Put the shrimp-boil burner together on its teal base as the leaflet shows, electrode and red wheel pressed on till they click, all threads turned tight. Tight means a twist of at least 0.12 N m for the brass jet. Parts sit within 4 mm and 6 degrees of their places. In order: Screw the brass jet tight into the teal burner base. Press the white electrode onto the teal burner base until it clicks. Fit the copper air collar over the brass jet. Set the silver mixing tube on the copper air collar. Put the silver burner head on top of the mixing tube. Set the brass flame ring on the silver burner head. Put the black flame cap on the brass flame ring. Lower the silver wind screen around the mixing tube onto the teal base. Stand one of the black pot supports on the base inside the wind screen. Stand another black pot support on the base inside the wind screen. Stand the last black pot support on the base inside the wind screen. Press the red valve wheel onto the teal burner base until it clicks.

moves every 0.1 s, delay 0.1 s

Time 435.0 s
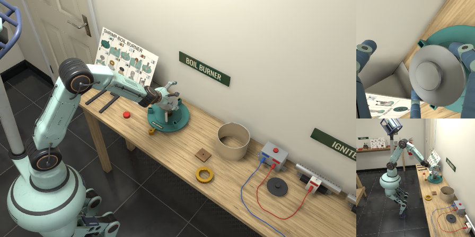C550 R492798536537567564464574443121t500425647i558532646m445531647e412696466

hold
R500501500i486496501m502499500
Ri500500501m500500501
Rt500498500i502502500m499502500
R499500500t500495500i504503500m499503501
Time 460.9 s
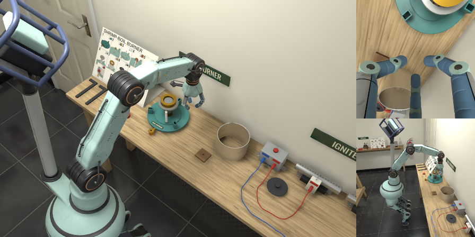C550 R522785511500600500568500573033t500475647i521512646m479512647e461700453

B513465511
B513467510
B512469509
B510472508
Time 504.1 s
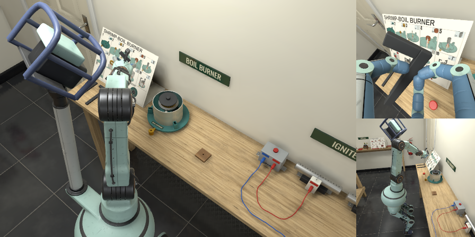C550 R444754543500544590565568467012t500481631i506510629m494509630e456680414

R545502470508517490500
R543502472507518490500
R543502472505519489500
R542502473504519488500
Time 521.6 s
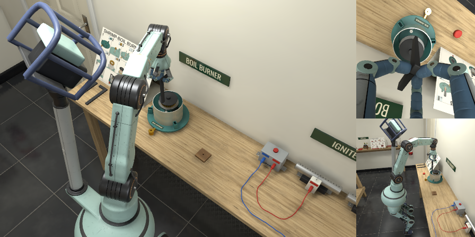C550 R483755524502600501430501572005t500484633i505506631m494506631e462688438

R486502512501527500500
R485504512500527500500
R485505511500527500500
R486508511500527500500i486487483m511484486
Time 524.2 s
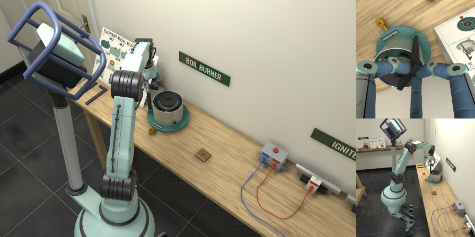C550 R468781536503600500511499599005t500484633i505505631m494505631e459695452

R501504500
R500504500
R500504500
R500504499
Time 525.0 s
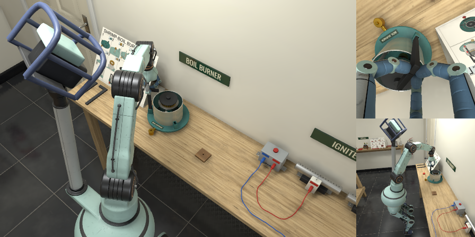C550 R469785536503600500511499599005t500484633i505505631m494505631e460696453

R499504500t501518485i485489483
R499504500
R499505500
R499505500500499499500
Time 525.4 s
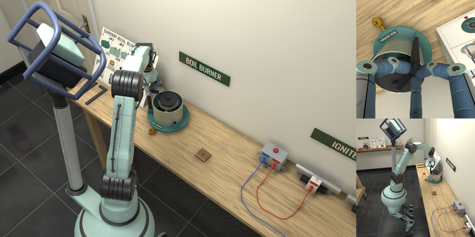C550 R468788536504600501510499599005t500484633i505505631m493505631e459697453

R499505500
R500504500
R500504500
R500504500
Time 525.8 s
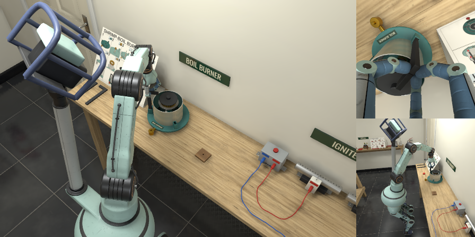C550 R468790536505600501510499600005t500483633i505505631m493505631e459697454

R500504500
R500504500
hold
R500500499
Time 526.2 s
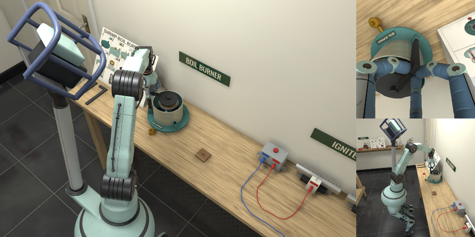C550 R468792536505600501510499600005t500483633i505505631m493505631e459697455

hold
hold
R500500500t501515489i488491488m508488491
Rt500505497i496497497m503495498
Rt500499500i501500500m499500500
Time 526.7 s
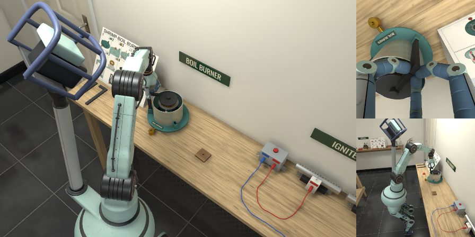C550 R468792536505600501510499600005t500483633i505505631m493505631e459697455

Rt500496500i503502500m497501500
Rt500495500i504503500m496502500
Rt500494499i509504500m492504500
Rt500498499i509503501
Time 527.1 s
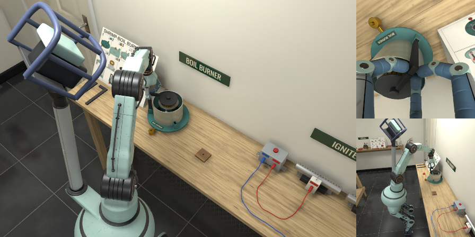C550 R468792536505600501510499600016t500478633i509508631m489507632e459697455

Rt500502500m494503501
Rt500503500i504501501
hold
hold
R500494500t500494500i507503500m494503500
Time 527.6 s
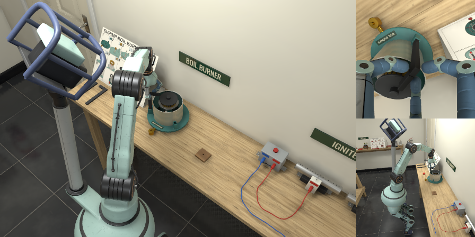C550 R468792536505600501510499600024t500480633i517510632m483510632e459697455

R500488500
R500482500
R500480500
R500484500
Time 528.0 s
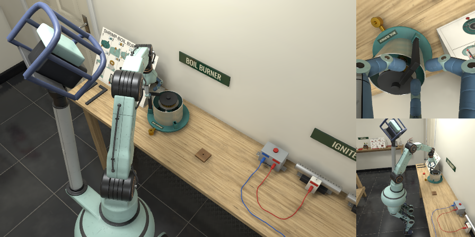C550 R468786536505600501510499600036t500474633i523513632m478513632e459696453

R500491500
R500495500
hold
hold
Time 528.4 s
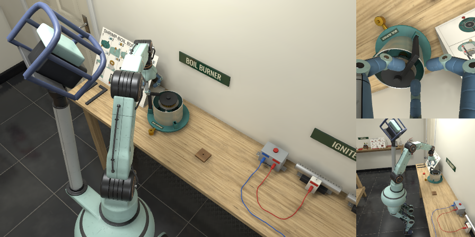C550 R468782536505600501510499600037t500473633i523513632m477513632e459695452

hold
B500501500
B498504500
B496509500
B494514500
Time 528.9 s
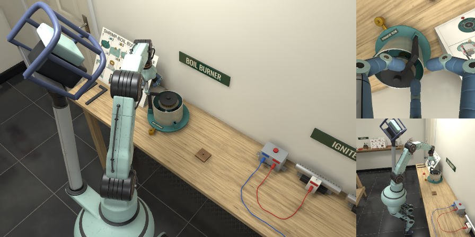C550 R467782536504600501510499600037t500473633i523513632m477513632e457695453

B492519500
B490523501
B489527501
B488530500
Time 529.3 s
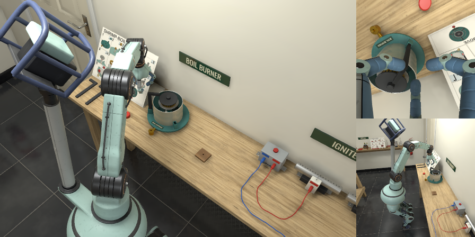C550 R456782539504600501509499600037t500473633i523513632m477513632e447695455

B486532500
B485535501
B485536501
B485536500
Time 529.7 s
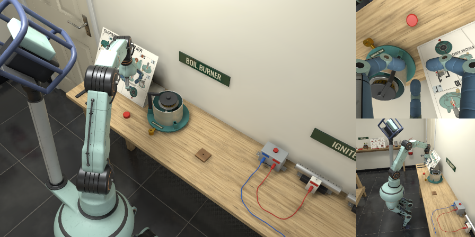C550 R440782544505600501509499600037t500473633i523513632m477513632e431695460

B485537500
B485537501
B484536501
B485535500
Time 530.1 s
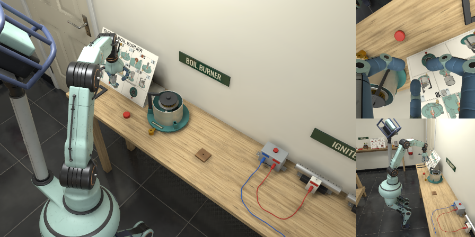C550 R423783549505600501509499600037t500473633i523513632m477513632e415695465

B486532500
B488529501
B490525501
B491522500
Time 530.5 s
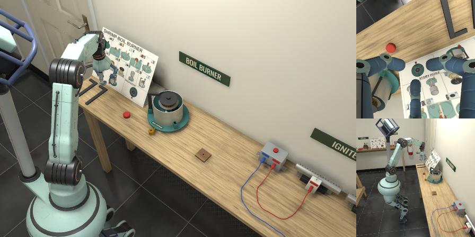C550 R410783553505600501509499600037t500473633i523513632m477513632e401695469

B492518500
B494513500
B496509500
hold
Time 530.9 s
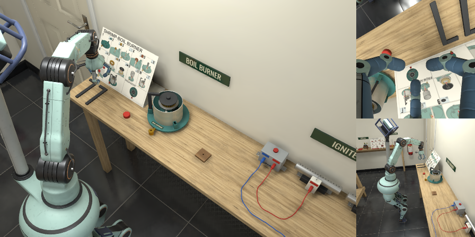C550 R403783554505600501509499600037t500473633i523513632m477513632e395695470

hold
hold
hold
hold
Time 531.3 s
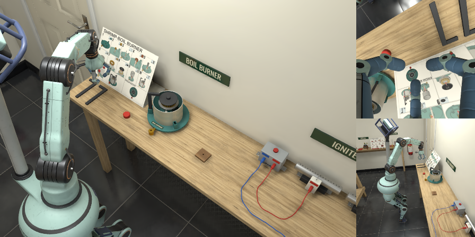C550 R403783554505600501509499600037t500473633i523513632m477513632e395695470

R495505506500508500500
R492510512500516500500
R489513515500521501500
R488515517500525501500
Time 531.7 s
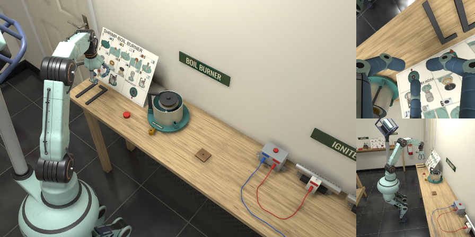C550 R400786559504600500529499596037t500473633i523513632m477513632e394699475

R488515517500527501500
R488514516500527501500
R489513515501527501500
R490512514501527501500
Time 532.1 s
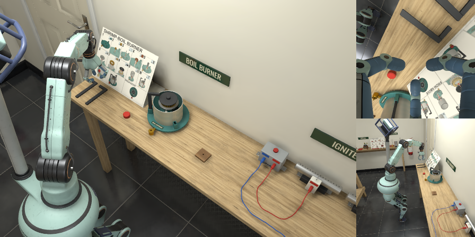C550 R395792566503600498564499576037t500473633i523513632m477513632e392705483

R490512513501527501500
R489512514501527501500
R489511514501527501500
R490512513500527500500
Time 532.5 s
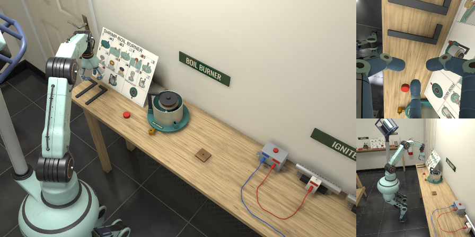C550 R390797572501600498590500544037t500473633i523513632m477513632e390711489

R491512513500527500500
R490512514501527501500
R490512514501527501500
R490512514501527500500
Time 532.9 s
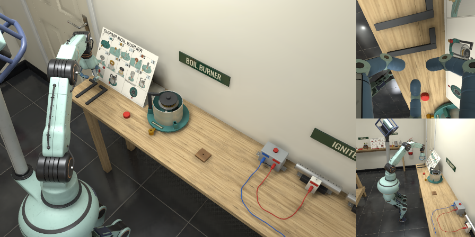C550 R386803577500600498600500505037t500473633i523513632m477513632e388718494

R489513514501527500500
R489513515501526500500
R489514516501527500500
R488515516501527500500
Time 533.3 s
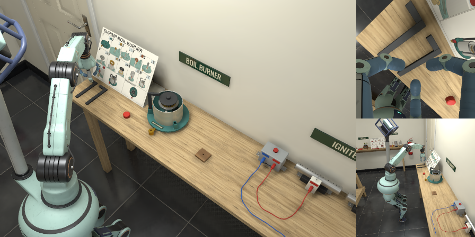C550 R381808584500600499594499465037t500473633i523513632m477513632e385726500

R488517515501526500500
R490520513501523500500
R494518508501514500500
R498513503
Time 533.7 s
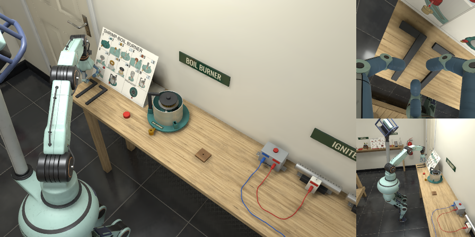C550 R377816589500600500578500437037t500473633i523513632m477513632e383735504

R500507500500501500500
R501502500
hold
hold
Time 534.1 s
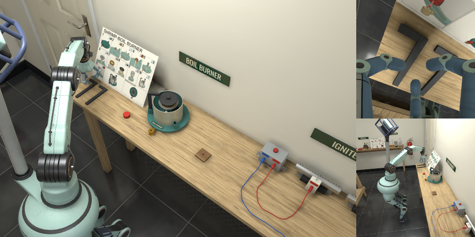C550 R377818589500600500577499437037t500473633i523513632m477513632e383736505

R497503496t500504500i497499500m503499500
R493506491t500505498i495497498m506497497
R488509485t500503500i497499500m502499500
R485512480t500505498i494496497m506496497
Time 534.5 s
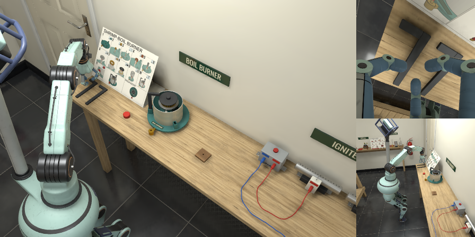C550 R374821586500600500577499437029t500478632i520511631m481511631e382732503

R485513481t500498501i500500501m499500501
R488513485t500504498i493496497m507496497
R494511492t500498501i502502502m497502502
R498508497
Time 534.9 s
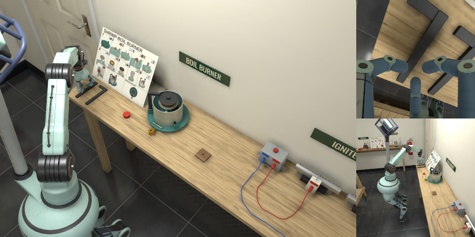C550 R369826579501600500577499437022t500480631i516509630m485509630e380727501

R500504500
R500502500
hold
hold
R499507499
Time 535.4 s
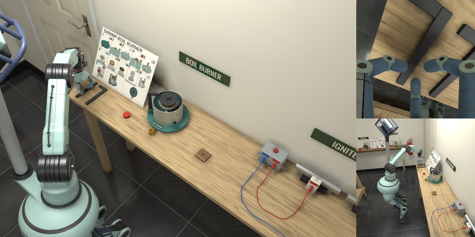C550 R369827579500600500577500437030t500477632i519512632m480512632e380728501

R499513498
R500512499
R500508500
R500506500
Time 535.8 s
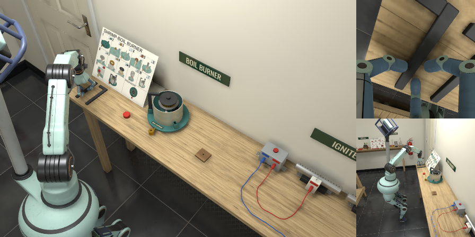C550 R369831579500600500577499437030t500477632i519512632m480512632e380730502

R500505500
R500503500
hold
hold
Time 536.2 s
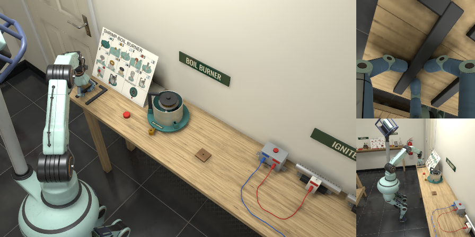C550 R369833579500600500577499437030t500477632i519512632m480512632e380730502

Rt500506500i496497500m504498500
hold
Rt500500501i496497500m504497500
Rt500498500i501500500m504497500
Rm504496499
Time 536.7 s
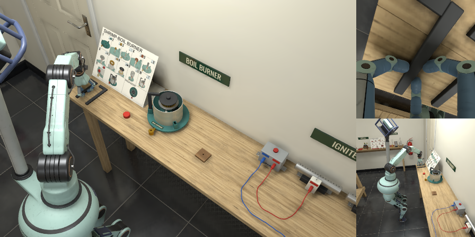C550 R369833579500600500577500437024t500479633i517510633m483511633e380730502

Rt500500499m505496499
Rt500501499i499499499m500499499
Rt500505497i494496496m504497496
Rt500509495i489493493m509494493
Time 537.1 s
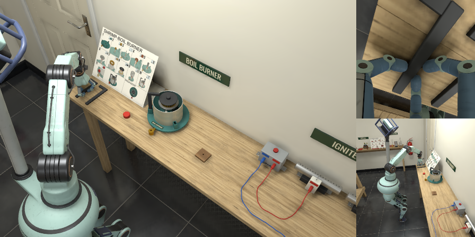C550 R369833579500600500577500437023t500478633i517510632m486509633e380730502

Rt500512494i487492492m512492491
Ri491493494m509492493
Rt500512494i495493496m506491495
Rm504491496
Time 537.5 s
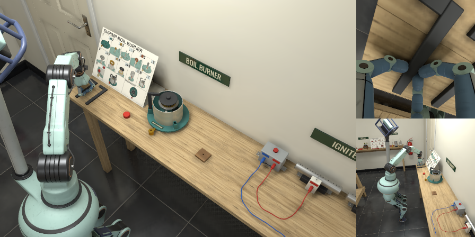C550 R369833579500600500577499437014t500479633i508509629m493509629e380730502

Ri498492497m503490496
hold
R499500500
R493500503
R487500505t500512492i499491497m502489496
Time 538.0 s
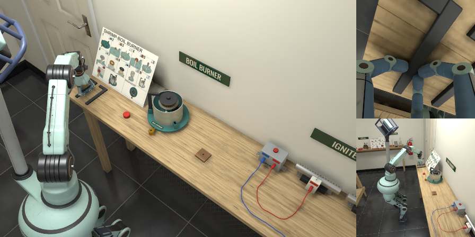C550 R368833579500600500577499437013t500479633i509509629m493508630e379731502

R486501505
R488500504
Ri500491497m501489496
R498501501
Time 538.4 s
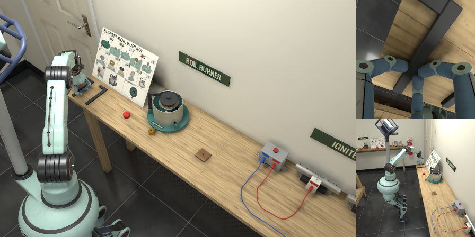C550 R363833581501600500577499437013t500479633i509508630m493508630e377733503

R500501500500499501500
Rm499488496
R500500500
Rt500510494i499496499m501494498
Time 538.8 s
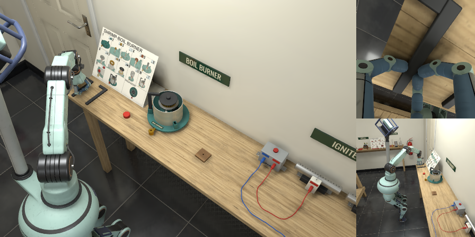C550 R363833581500600500578500437013t500478633i509508629m493508630e377733503

Rt500504498i500498499m500497499
Rt500499500i501501500m499501500
Rt500497500i503501500m497501500
Rt500495499i505502500m495502500
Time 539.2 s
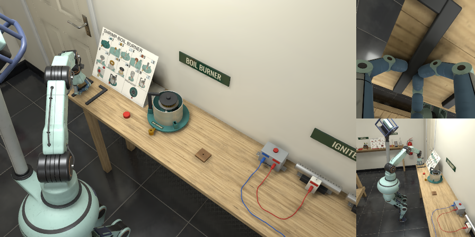C550 R363833581500600500578500437016t500476633i510509629m492509630e377733503

Ri509503502m488504502
Rt500499500
Rt500503500i506502502m493502502
Ri503501502m497500501
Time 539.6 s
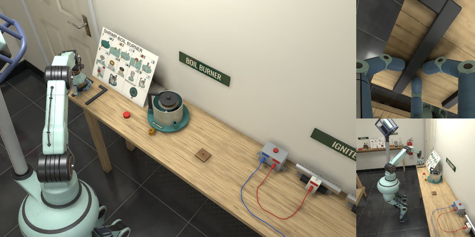C550 R363833581500600500578500437030t500474633i518511631m482512632e377733503

Rt500503500
hold
hold
R500494500t500497500i504501500m496502500
R502488502t500496500
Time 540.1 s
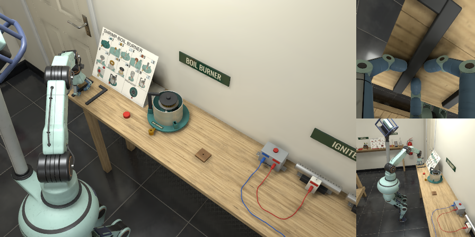C550 R363832581500600500578500437031t500476633i520512633m480512632e377733503

R508485509i503501500
R515486517t500499500
R517491520
R516496519
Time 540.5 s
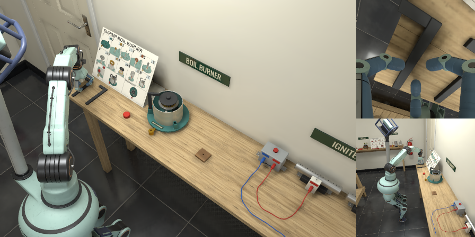C550 R368827587500600499578500437038t500473633i523513633m477514632e379737505

R511498513
R507499508
hold
hold
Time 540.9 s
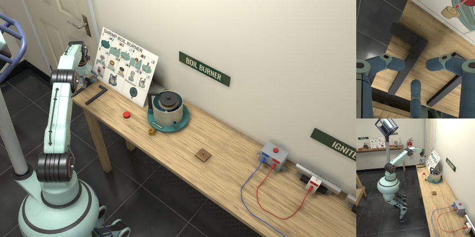C550 R372826591500600499578500437038t500473633i523513633m477514632e380742507

R500500500
hold
R500501500
R500506502500499500500
R500511504500498500500
R500513504
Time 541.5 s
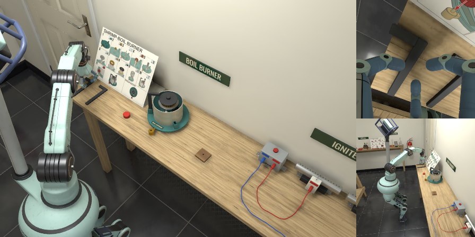C550 R372828591500600499579500438038t500473633i523513633m477514632e380745508

R500513502500499500500
R500509501
R500506500
R500505500
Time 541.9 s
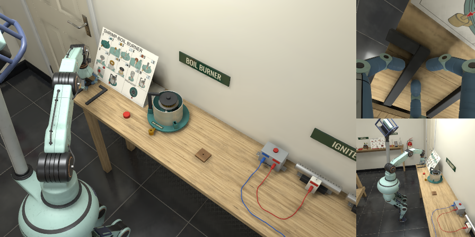C550 R372832592500600499579500439038t500473633i523513633m477514632e380748509

R500505500
hold
hold
R500503500t500506500i496498501m504498501
R500504500i496498500
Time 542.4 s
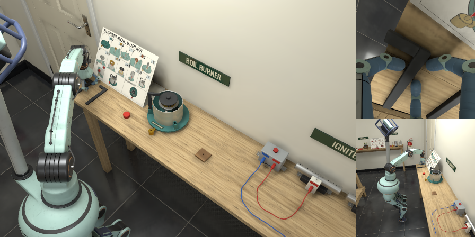C550 R372833592500600500579500439037t500473633i523513632m477514632e380748509

R500505500m504498500
R500506500t500498500i496498500m504497500
hold
R500505500i497498501m503498501
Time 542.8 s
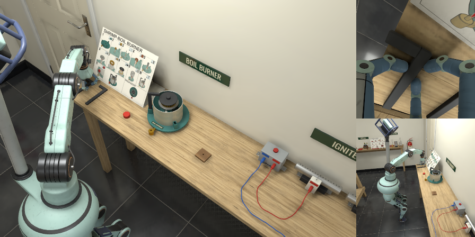C550 R372834592500600500579500439027t500478632i518511632m482511632e380748509

Ri497498501m503498501
R499505500i497498501m503498501
Ri497498501m503498501
Ri497498501m499501501
